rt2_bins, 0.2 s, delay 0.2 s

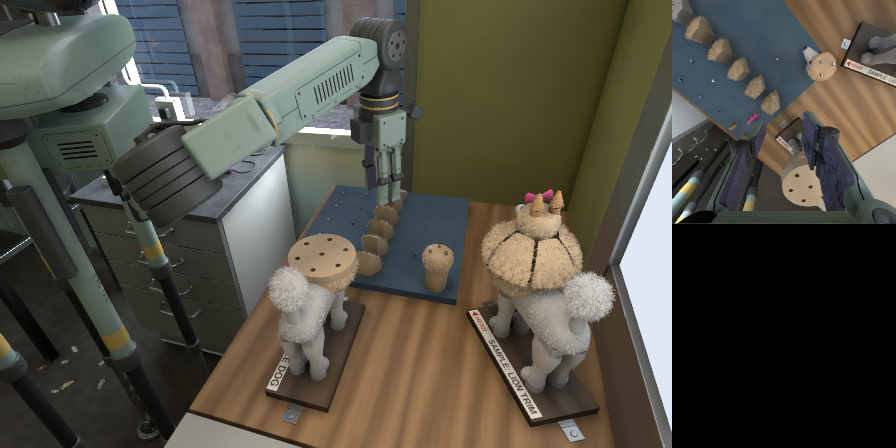R 649 -82 238, -1 -1 -100, 39 -92 1, 46. Base. Camera 538 -744 631, 3 82 -57, 99 -9 -7

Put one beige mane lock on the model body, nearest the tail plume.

0 150 158 119 127 128 102 156 128 128 128
